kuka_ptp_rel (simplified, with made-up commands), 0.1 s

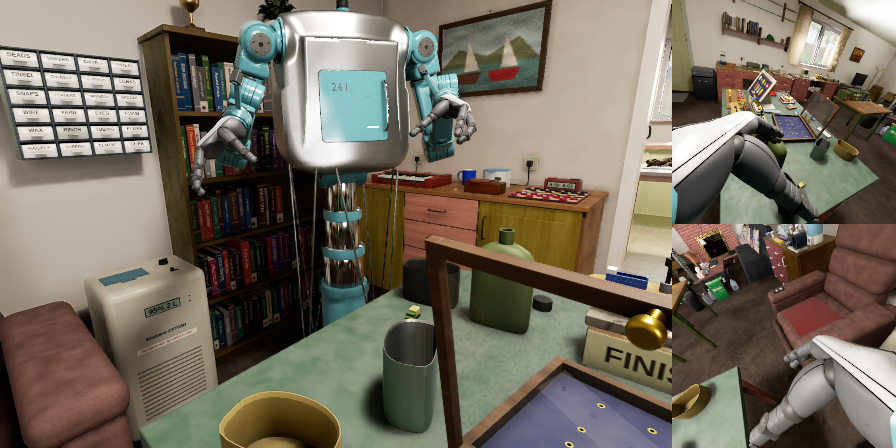R joints -15 16 9 142 -7 -93 125, 364 -369 277, 77 16 -62, -16 -89 -42, 96, tips 15 -12 123, 21 106 124, 4 106 125. L joints 0 18 -20 141 13 -71 75, 396 80 337, 26 -76 -60, -93 -36 5, 96, tips 15 12 123, 21 -106 124, 4 -106 125. Torso joints 411. Base. Camera 1097 -390 350, -92 31 -25, 32 95 -3

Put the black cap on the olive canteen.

R: PTP_REL {A1 -0.14, A2 0.03, A3 0.21, A4 0.00, A5 0.20, A6 0.15, A7 -0.01}
L: PTP_REL {A1 0.02, A2 -0.12, A3 -0.17, A4 0.07, A5 -0.24, A6 -0.12, A7 0.02}
SET_base({forward 6.3, left 28.8, turn_left -3.36})
